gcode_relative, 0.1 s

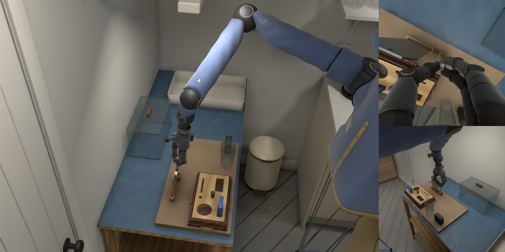R 816 -93 154, 10 5 -99, 40 -92 0, 0, tips 0 -13 176, 15 12 179, -15 8 177. Base. Camera 577 1145 1463, 12 -75 -66, -99 -17 2

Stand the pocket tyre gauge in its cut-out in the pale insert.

G91 G1 X0.0 Y0.0 Z0.0 A0.0 B0.0 C0.0 S0.0
